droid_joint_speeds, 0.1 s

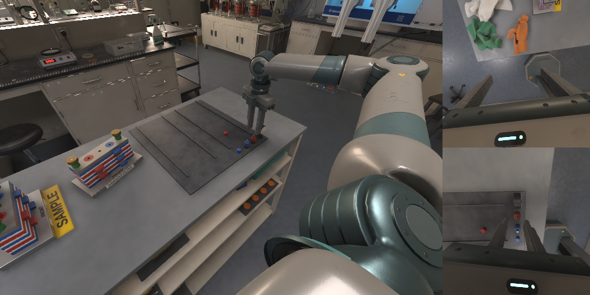R joints 114 82 -118 99 93 -85 -65, 491 -601 85, 0 0 -100, -99 17 0, 39. L joints 136 68 -94 120 -54 113 -121, 385 376 381, -1 0 -100, 0 -100 0, 128. Torso joints 699. Base. Head -43 42. Camera 114 -59 570, 54 -51 -68, -69 -73 0

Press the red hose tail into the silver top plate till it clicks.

[-0.06, 0.01, 0.02, -0.03, 0.02, 0.04, -0.27, 0.69, 0.00, 0.00, 0.00, 0.00, 0.00, 0.00, 0.00, 0.00, 0.000, 0.000, 0.000, 0.00, 0.00, 0.00]
